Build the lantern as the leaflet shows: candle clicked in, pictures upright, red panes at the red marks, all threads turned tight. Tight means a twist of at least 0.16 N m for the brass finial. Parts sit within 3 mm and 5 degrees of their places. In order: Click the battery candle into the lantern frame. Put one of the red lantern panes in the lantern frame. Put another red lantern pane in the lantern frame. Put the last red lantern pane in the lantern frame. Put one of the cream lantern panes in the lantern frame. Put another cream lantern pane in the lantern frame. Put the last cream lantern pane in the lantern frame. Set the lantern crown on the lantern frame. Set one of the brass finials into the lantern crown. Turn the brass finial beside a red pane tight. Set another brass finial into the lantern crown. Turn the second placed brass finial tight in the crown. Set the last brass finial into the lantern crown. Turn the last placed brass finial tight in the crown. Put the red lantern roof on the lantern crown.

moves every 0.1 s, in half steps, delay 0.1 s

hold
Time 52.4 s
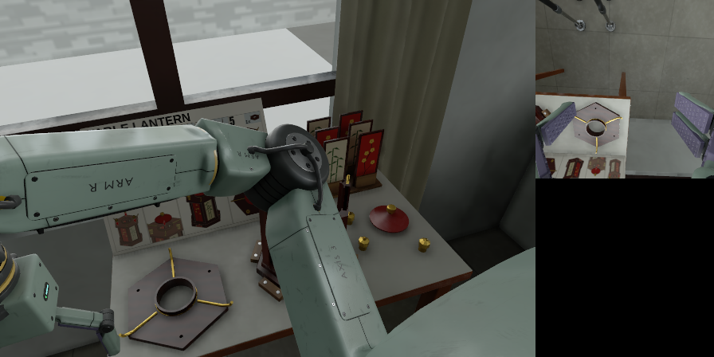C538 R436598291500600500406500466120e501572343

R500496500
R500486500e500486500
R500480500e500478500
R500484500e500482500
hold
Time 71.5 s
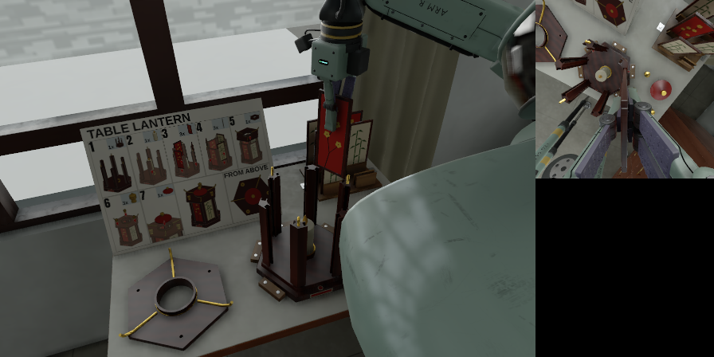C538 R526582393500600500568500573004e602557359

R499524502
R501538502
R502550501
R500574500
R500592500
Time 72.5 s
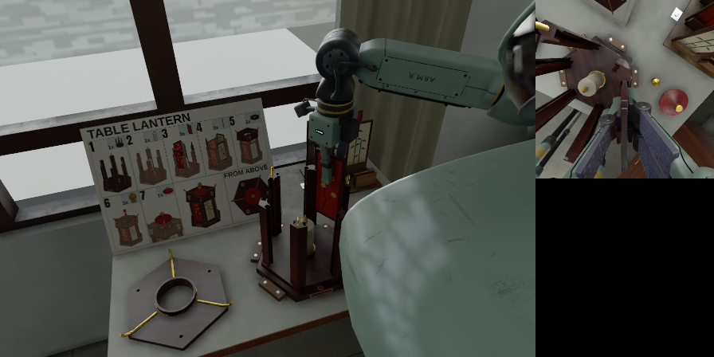C538 R526616393500600500568500573004e609571363

R500546500
R500522500
hold
R502504501498500499500
hold
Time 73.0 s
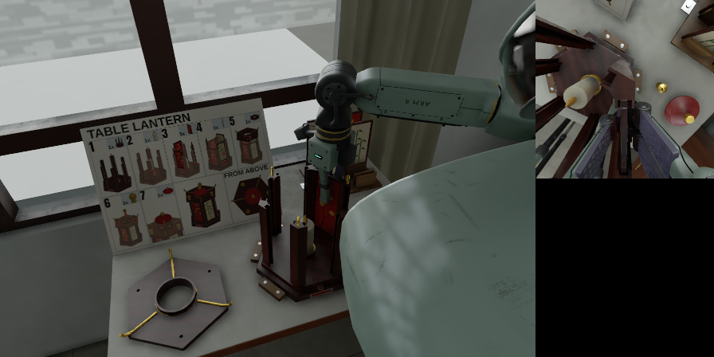C538 R526627393499600500568500573004e611575364

R501504498500500500516
R501504498
hold
hold
hold
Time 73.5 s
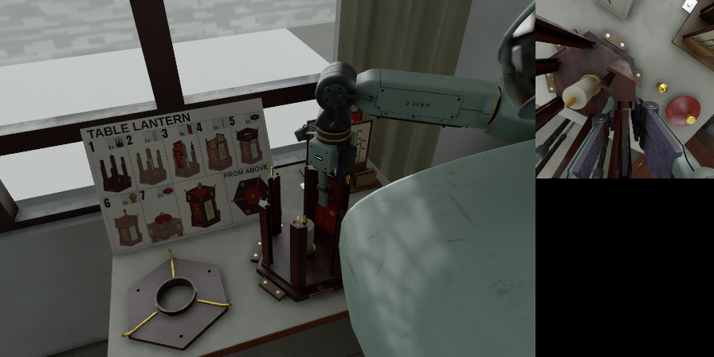C538 R526627393499600500568500573021e611575364

hold
R500466500
R500430500
R500408500500496500500
R501406504498492499503
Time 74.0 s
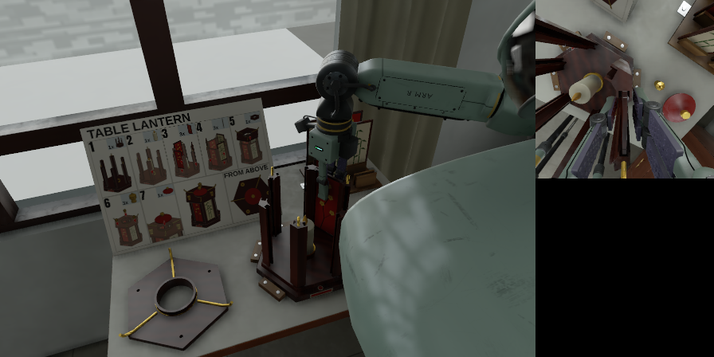C538 R526620393499600500568500573022e610572363

R503416520498480499500
R506434537500470500504
R506456556501464498500
R509472569501462498500
R510488574500464500500
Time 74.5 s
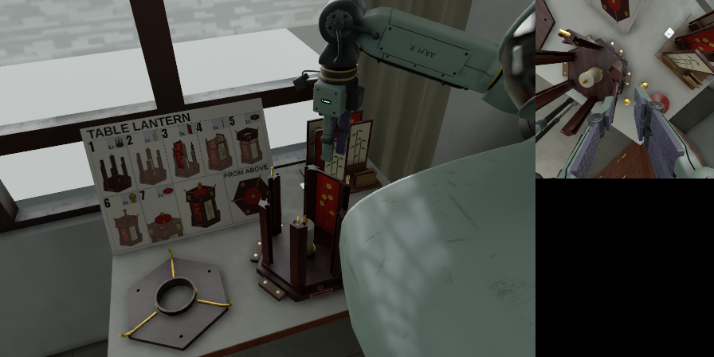C538 R527600400499600500552501585026e605568365

R510498578500464500503
R508510578502464499500
R507518577502462499500
R507526575502462499500e478506519
R510530574502464501504e479500515
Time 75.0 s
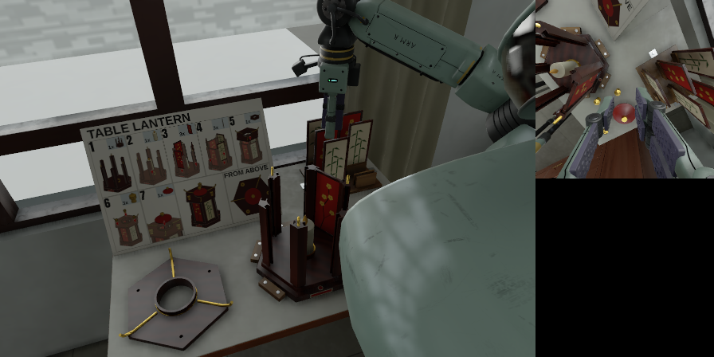C538 R529600420500600499521501598029e598574374

R508530571502464501500
R508532573502464501500
R506532573502464499500
R506532571502464499500
R505528562502468501500
